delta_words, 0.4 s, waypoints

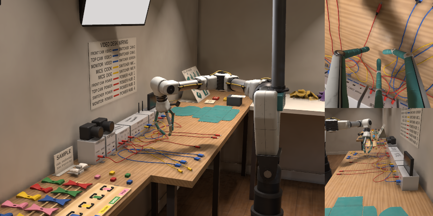R 31 626 2135, 16 96 23, -58 28 -77, 41, tips 0 -40 200, 17 10 199, -17 10 200. Base. Camera 717, 0 22 98, 100 0 0

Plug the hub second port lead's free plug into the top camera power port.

R right 96 down 19 away 11 tipnear 5 cw 52 tipleft 9 open 1t500500500i500500500m500500500 B500500500
